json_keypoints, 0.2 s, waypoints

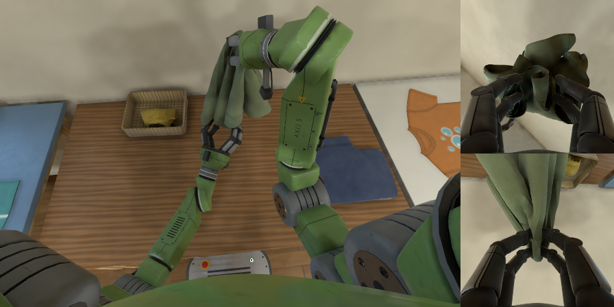R 544 -70 460, 77 28 -57, -24 96 14, 1, tips 18 -9 147, 18 7 146, -18 7 146, -18 -10 148. L 515 -28 220, 84 -39 38, 52 79 -32, 54, tips 18 35 146, 18 -35 147, -18 -35 147, -18 35 146. Base. Head -5 62. Camera 97 -6 803, 47 -4 -88, -9 -100 0
{"right": {"points": [451.6, -103.3, 529.2, 546.4, -79.6, 458.8, 541.4, -59.6, 461.8], "thumb": [17.8, -9.3, 146.7], "index": [18.4, 7.5, 146.4], "middle": [-18.4, 6.7, 146.1], "ring": [-18.4, -9.6, 147.8]}, "left": {"points": [414.2, 19.2, 174.0, 533.6, 1.3, 208.4, 495.4, -57.1, 232.0], "thumb": [18.1, 35.0, 146.4], "index": [18.4, -34.7, 146.6], "middle": [-18.4, -34.5, 146.8], "ring": [-18.4, 34.9, 146.5]}, "base": [0.0, 0.0, 0.000], "head": [-0.088, 1.082]}

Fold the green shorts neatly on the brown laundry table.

{"right": {"points": [450.3, -103.0, 529.0, 545.2, -78.8, 458.8, 540.3, -59.7, 461.7], "thumb": [18.6, 18.5, 129.8], "index": [18.4, -31.6, 119.2], "middle": [-18.4, -31.1, 119.1], "ring": [-18.4, 31.2, 119.3]}, "left": {"points": [424.1, 17.9, 177.9, 543.6, 0.2, 212.0, 505.4, -57.7, 236.4], "thumb": [18.1, 35.1, 146.4], "index": [18.4, -35.0, 146.1], "middle": [-18.4, -35.3, 146.3], "ring": [-18.4, 35.0, 146.4]}, "base": [-0.2, -0.3, -0.001]}
